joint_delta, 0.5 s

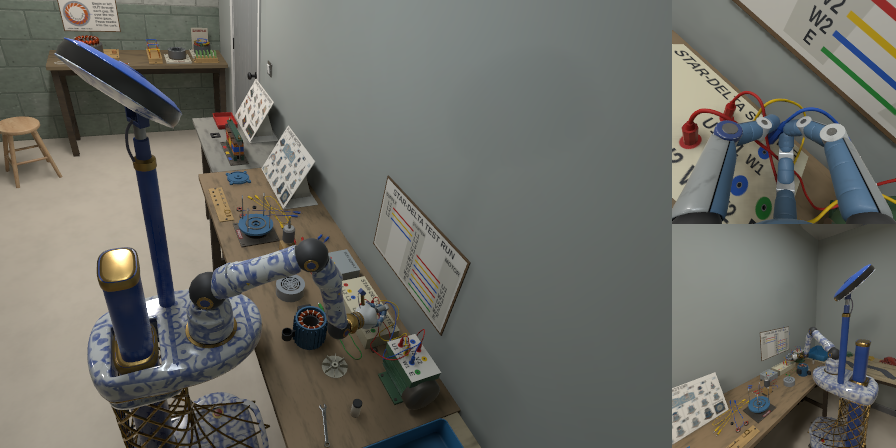R joints 21 54 1 112 -45 -63 98, 667 -56 115, 90 34 -29, 36 -93 3, 4, tips 0 -14 146, 5 5 141, -6 7 142. Torso joints 585. Base. Camera -45 -969 1302, 37 72 -59, 92 -38 11

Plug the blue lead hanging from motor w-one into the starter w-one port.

R502496498496492531525509t500523486i481486484m520485483 B500500500
